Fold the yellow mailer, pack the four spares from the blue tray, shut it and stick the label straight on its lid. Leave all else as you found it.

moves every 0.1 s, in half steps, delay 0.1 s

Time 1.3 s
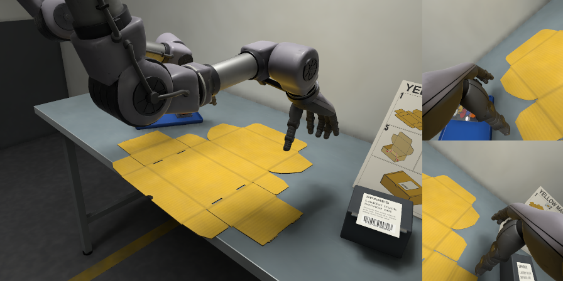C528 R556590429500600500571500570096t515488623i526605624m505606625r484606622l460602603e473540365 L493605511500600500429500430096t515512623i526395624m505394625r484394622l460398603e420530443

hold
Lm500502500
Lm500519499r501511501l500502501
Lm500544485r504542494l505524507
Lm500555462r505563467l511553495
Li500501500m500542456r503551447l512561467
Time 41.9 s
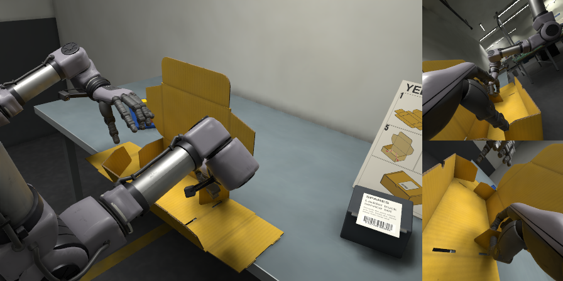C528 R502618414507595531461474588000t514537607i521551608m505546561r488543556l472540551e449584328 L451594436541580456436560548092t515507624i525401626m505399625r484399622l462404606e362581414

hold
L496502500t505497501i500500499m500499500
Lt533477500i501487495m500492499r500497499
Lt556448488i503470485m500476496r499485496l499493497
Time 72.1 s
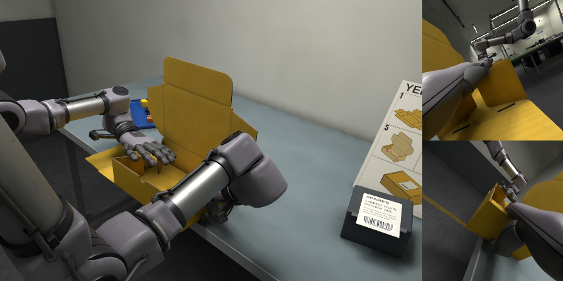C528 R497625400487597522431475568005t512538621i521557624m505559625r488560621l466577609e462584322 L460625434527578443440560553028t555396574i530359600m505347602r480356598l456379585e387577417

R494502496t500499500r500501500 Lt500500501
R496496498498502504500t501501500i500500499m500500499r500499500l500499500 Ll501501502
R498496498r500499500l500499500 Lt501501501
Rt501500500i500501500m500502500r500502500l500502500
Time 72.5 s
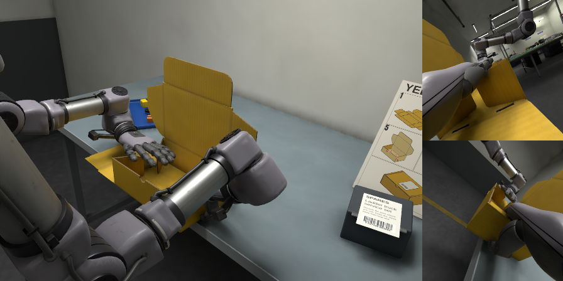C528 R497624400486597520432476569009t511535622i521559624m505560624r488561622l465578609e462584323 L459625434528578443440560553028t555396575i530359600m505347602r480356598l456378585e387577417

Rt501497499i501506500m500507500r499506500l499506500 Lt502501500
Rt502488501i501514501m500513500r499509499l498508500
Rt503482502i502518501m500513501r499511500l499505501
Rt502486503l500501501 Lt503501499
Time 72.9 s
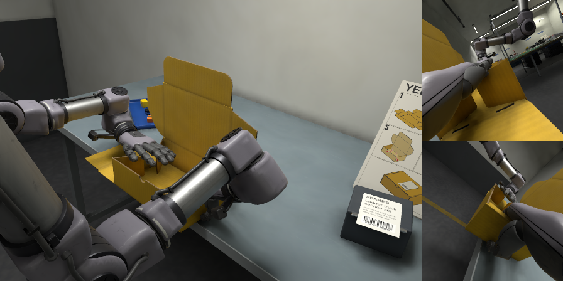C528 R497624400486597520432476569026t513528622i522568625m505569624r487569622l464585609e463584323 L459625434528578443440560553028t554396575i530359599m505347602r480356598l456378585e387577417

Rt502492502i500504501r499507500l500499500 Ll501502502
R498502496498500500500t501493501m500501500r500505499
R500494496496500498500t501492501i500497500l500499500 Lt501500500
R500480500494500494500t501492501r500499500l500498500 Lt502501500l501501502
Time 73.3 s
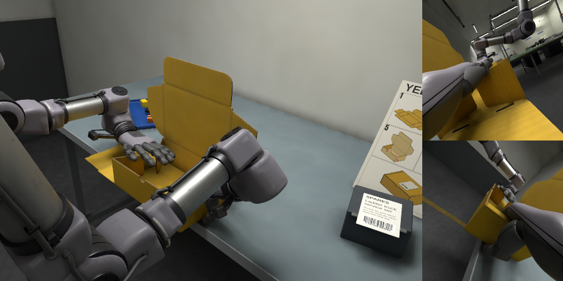C528 R497623400486597520432476569041t515520624i523576626m505576626r486578621l464584609e462584323 L459625434528578443440560553028t555396574i530359599m505347602r480356598l456379586e387577417

R502454504490498492500t500498500
R504434506484496492500t500502500r500497501l501497500
R506428504484494492500t500504500m500498500 Lt504502501
R508432500486494492500r500499500l501497500 Lt505502501l501501502
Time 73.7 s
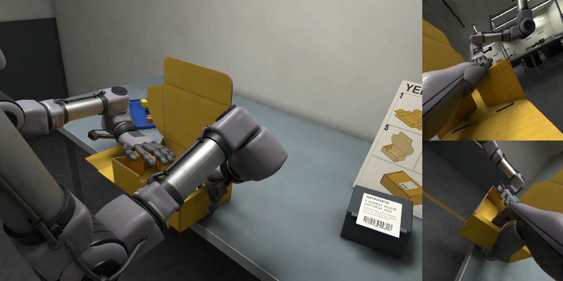C528 R498612401491599511430486570044t515516625i523575625m505576625r487576622l465581609e462582331 L459625434528578443440560553028t555396574i530358599m505347602r480356598l456378585e387577417

R516450490490496494500m500499500 Ll501501501
R522470484492496494500l501497500 Lt501500500l501502502
R520490480m500501500 Lt498500500l502505505
R514502484l501497500 Lt497499500l501501501
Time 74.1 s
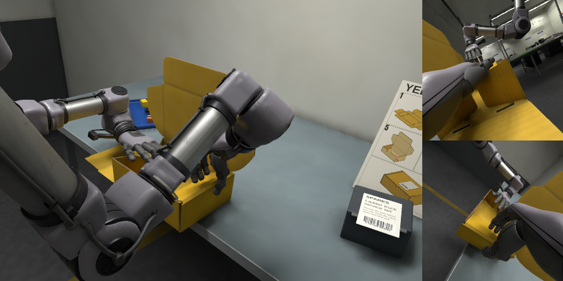C528 R502603399496600504427495568041t515519625i523575625m505574625r487575622l465578609e466580334 L459625434528578444441560553029t558397574i530358599m505347602r480356598l456379587e386577417

R506506490
Lt499500500l500499498
R498504498 Lt498500500l500499497
Lt498499500l500499497
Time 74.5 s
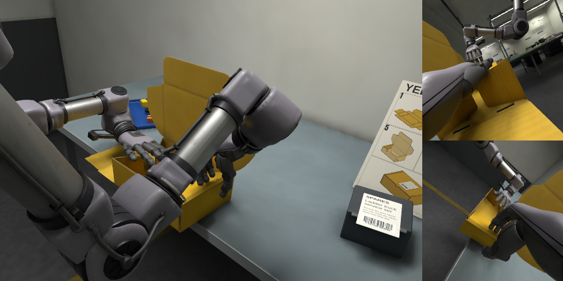C528 R504603398496600504427495568042t515519625i523575625m505575626r487575622l466576609e468580333 L459625434529578444441560553028t554396574i530358599m505347602r480356598l456380588e386577417

Lt502501500l500499497
Lt502501500l500499497
Ll500500497
R496502500 Lt502501500
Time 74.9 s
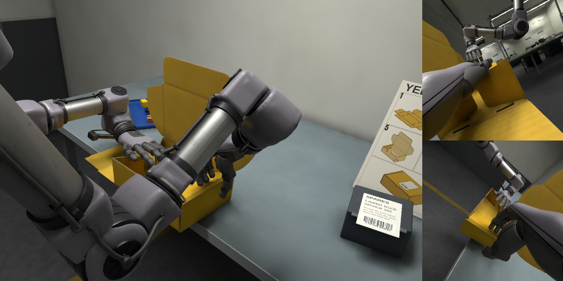C528 R504603398496600504427495568042t515519625i523575625m505575626r487575622l466576609e468580333 L459625434528578444441560553028t553396574i530358599m505347602r480356598l456378586e386577417

Lt503501500l501501499
Lt502501500l500500499
Lt502500500
Lt501500500
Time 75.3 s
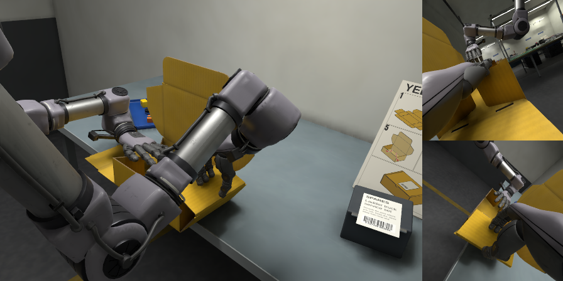C528 R504603398496600504427495568041t515519625i523575625m505575626r487575622l466576609e467580333 L459626434527578443440560553028t552396574i530358599m505347602r480356598l456377582e387577417

R504504492510500512500t500497500i500503500m500503500r500503500l499503500 Lt500500501l501500502
R510510482530504532500i500504500 Lt498500500l501501502
R514516472546508548500t500499500i500502500m500501500r500501500l500501500 Ll501501503
R510524470554510556500t500496500i500503500m500503500r500503500l499503500 Ll501502503
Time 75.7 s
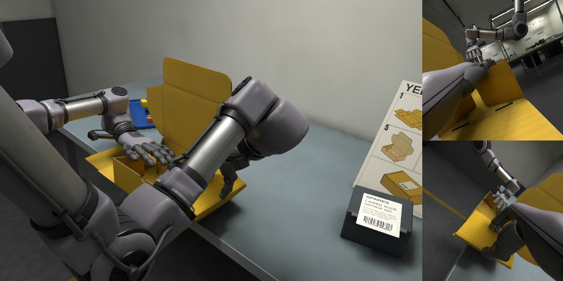C528 R505604397482597518430475567046t515516625i523578625m505578626r486578622l465578609e477580317 L459626434527578443440560553027t551395574i530358599m505347602r480356598l455377582e387577417

R506528480556514556500t500498500i500501500m500501500r500501500l500501500 Ll501502503
R494524496548514544500t500495500i500504500m500504500r500505500l499504500
R484518508534512530500t500499500i500501500m500501500r500501500l500501500 Lt503501501l501502503
R474512516520508518500t500499500i500501500m500501500r500502500l500501500 Lt502500501l501502503
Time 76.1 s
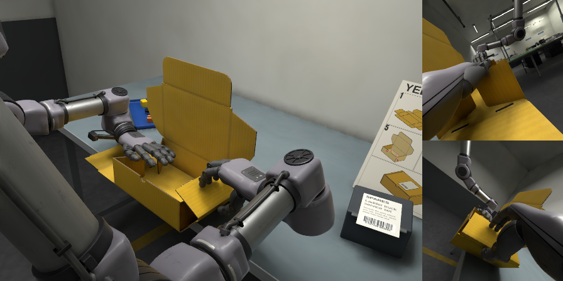C528 R504608396455573552452431554053t515513625i524580625m505580626r486581622l465581610e482579305 L459626434528577443440560553027t550395574i530358599m505347602r480356598l456377583e387577417

R472508518508506508500t500502500i500499500m500499500r500499500l500499500 Lt502501501l501502504
R472506520498506500500t500502499l500499500 Lt499500500
R472508522490504492500t500503499 Lt499500500i500498498l501502503
R476516520476496480500 Li500498497l501501502
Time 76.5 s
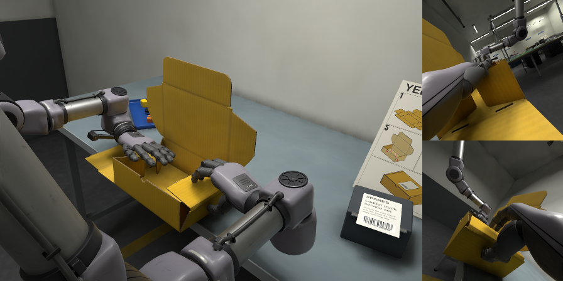C528 R499609400454568557457427554052t515513624i523580625m505580626r486580622l465581610e476581307 L459625434528578443440560553027t551395575i530358599m505347602r480356598l456377585e386577417

R482522518464490468500t500501500i500498500m500498500r500498500l500499500 Ll501501501
R486524514464490464500t501508500i500496500m500498499r500495500l501496500 Li500499498
R488530508466494460500m500497499r501494500l501494500 Li500501500
R490532504468498456500t500509500 Li500501501l501503503
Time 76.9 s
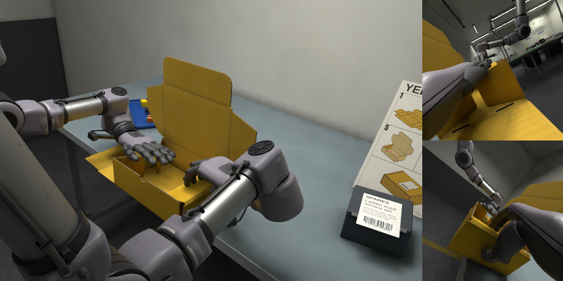C528 R496614403470588537440453565049t515514624i523578625m505579625r487577622l465578610e468583318 L459626434528578443440560553028t551395575i530356596m505347602r480356598l456377584e386577417

R490534498470500456500t500506500i500496500m500497500r500499500
R490538492474502458500i500496500
R492546484478502466500r500499500
R496550478486502476500 Ll501501502
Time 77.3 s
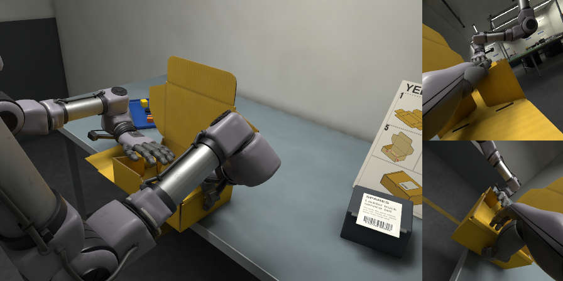C528 R496616405497597523431481570052t516516624i524583625m505584624r486578622l466574610e454584327 L459626434528578444440560553028t551395575i530357597m505347602r480356598l456379586e386577417

R500552472492502488500r500499500 Lt500500499l501501502
R502550472
R504546472488500494500r500499500
R504542472r500499500
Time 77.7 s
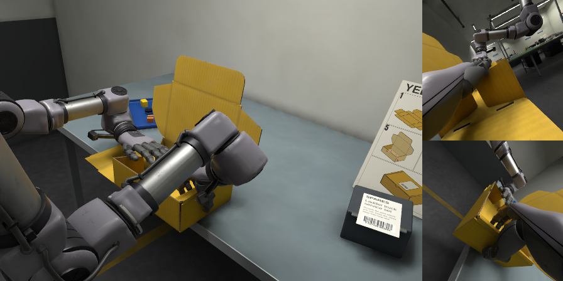C528 R496618404503597525431484570055t515517624i524587625m505585623r486582621l466574610e452585325 L459626434528578444441560554027t550395574i530357597m505347602r480356598l456378585e386577417

R506540472 Lt501500501
R506540470
R506540470m500490502r500499501 Lt500500501
R506540470 Lt498500500
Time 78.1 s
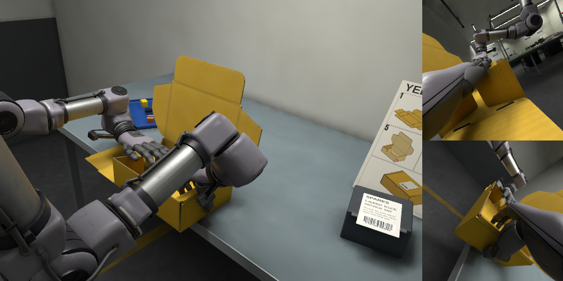C528 R496618404504596526431484570055t515518624i524589625m505587623r486584621l466574610e453585325 L459626434528578444441560554028t552395574i530357597m505347602r480356598l456378586e386577417

Lt499500500
Rr500499500 Lt499500500
Lt501500500l501501502
Ll501501502
R506538470
Ll501502502
Lt498500500l501502502
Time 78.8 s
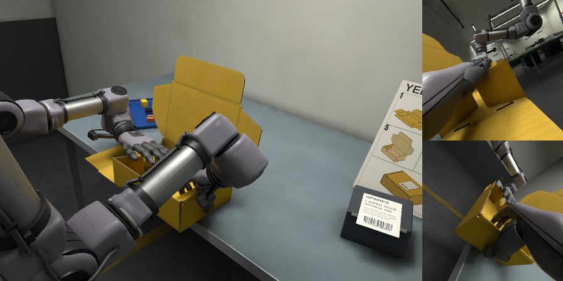C528 R496619404504597526431484570055t515519624i524590625m505589622r486586621l466574610e453585325 L459625435528578444441560554027t552395574i530357597m505347602r480356598l456377585e386577417

Ll501502502
R504536474486500496500i499490500m500491502r500499500 Lt500501500l501501501
R502526480490500498500t500501500i500497500m500497501 Lt501500500
R500516486494500498500t500499500i500499500m500499500r500500501
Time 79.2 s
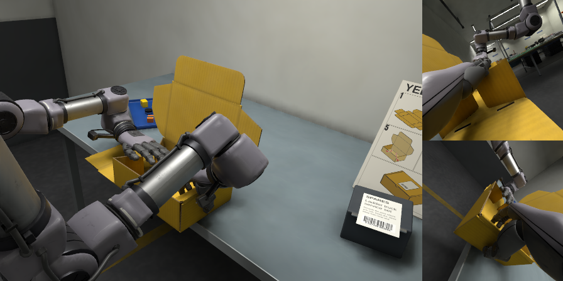C528 R496619404504596526431483571055t515519624i524591625m505589622r486586621l466574610e453585324 L459625434529578444441560554028t550395574i530357597m505347602r480356598l456379587e386577417

R498508494496500498500t500499500i500499500r500499500 Ll500500499
R498502498500498504500t501502500i500496501m500498504r500499501l498510500
R502492494508498526500t501507499i499494501m500497504 L492518492490500508500l500500499
R508484490516496546500t501509499 L496514494492500506500t500501501l500500498
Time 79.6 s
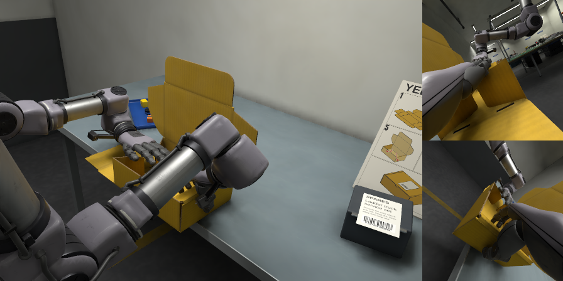C528 R496618404499596529432478570059t515516625i525592625m505590624r486586622l465580610e457585322 L459625434529578444441560554027t551395574i530357597m505347602r480356598l456379587e386577417

R510480488520496556500t501511498m500498500r500499500 L498512496l500499498
R508480490522498554500i500496500m500498500 L498510498494498506500l500499497
R504486494514500534500t502511499i500497500 L496508500l500498495
Rt502510499i500497500m500498500r500499500l500499500 L496508498494500504500l500497494
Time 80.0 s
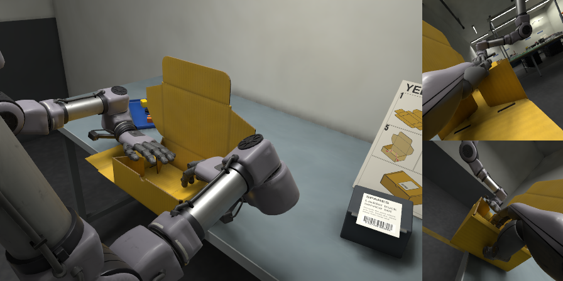C528 R497613402465584542444446563051t514520624i524586626m505587625r486586622l464584610e472582313 L460625434529578445441560554028t551396575i530357597m505347602r480356598l456379587e386577417

Rt501506500i500499500 Ll500497494
Rt501491501i500495500m500494500r500495500l501497500 Ll500498495
Rt501489500 Lt500499499l500499498
R500500500t501490500 L498500500500500500500
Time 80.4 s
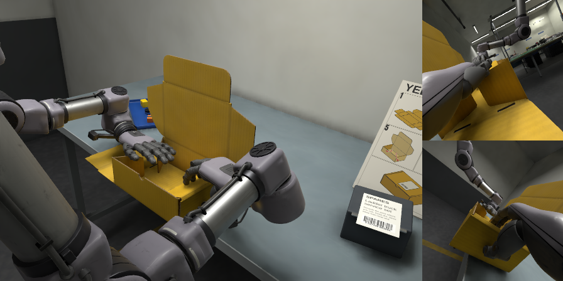C528 R497613402463583542446444563052t515516625i524582626m505583625r486583622l465582610e472582313 L459625434529577443441561553028t551396575i530357597m505347602r480356598l455376580e387576418

Ll501500501
Rt500499500 L500502498l501501502
Rt500502500 Ll501501503
Rt500503500 Ll501501503
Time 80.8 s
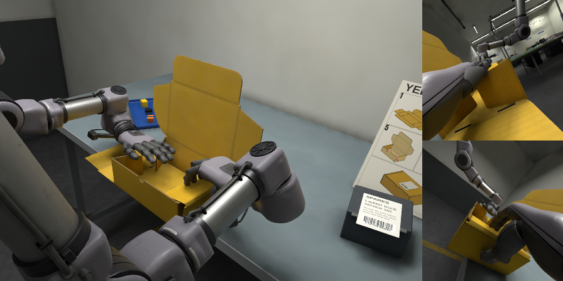C528 R497612402463583542446444563056t515510625i524580626m505581625r486581622l465581610e473582313 L459625435529577444441561553027t552395574i530357597m505347602r480356598l455376580e386576418

R498504498t500503500i500500499 L500504498l501501503
R498504500t500503500 L500510496498500504500
R498504502 L500512496496500504500l501501502
Rt500503500 L500510498496500504500l501501502
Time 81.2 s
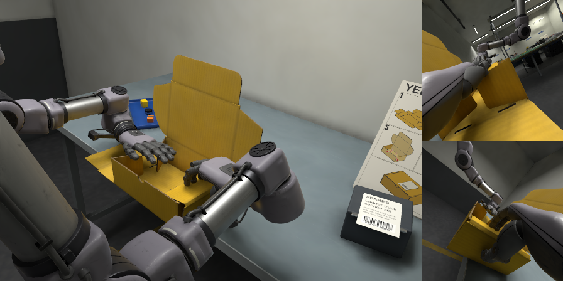C528 R497613402463583542446444563054t515511625i524581625m505581625r486581622l465581610e472582313 L460625434529577444441561553027t551395574i530357597m505347602r480356598l455376582e387576418

Ll501501502
Rt500503500 L496508498l501502503
Rm500499499 Ll501503504
R496504502498500498500i500499501r500498500l500498500 Ll501503504
